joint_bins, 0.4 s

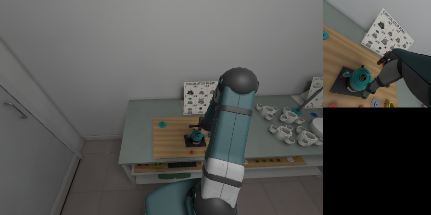R joints 26 41 126 -25 0, 497 -196 954, 0 0 -100, 90 -44 0, 61, tips 15 -7 124, 15 95 126, 6 44 75. Torso joints 787. Camera 19 158 1739, 67 -12 -73, -18 -98 0

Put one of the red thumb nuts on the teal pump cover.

123 128 170 86 128 111 128 132 128 128 119 128 128 128 128 128
